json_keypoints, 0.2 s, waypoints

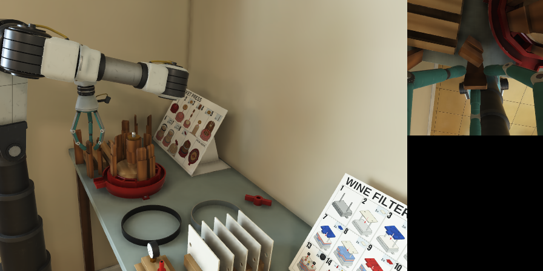R 296 27 130, 0 0 -100, -59 -81 0, 30, tips 0 -22 199, 18 11 200, -18 11 199. Base. Camera -320 -1073 674, 70 61 -37, 67 -74 6
{"arm": {"points": [296.4, 27.3, 250.3, 311.1, 47.0, 130.2, 281.6, 6.7, 130.4], "thumb": [0.0, -21.7, 199.4], "index": [18.5, 10.5, 199.5], "middle": [-18.1, 10.8, 199.1]}, "base": [0.0, 0.0, 0.000]}

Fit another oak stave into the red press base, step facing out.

{"arm": {"points": [296.3, 27.1, 250.4, 308.9, 43.9, 130.3, 283.7, 9.5, 130.5], "thumb": [0.0, -16.7, 199.4], "index": [14.5, 8.5, 199.5], "middle": [-15.1, 8.8, 199.1]}, "base": [0.0, -0.1, 0.000]}
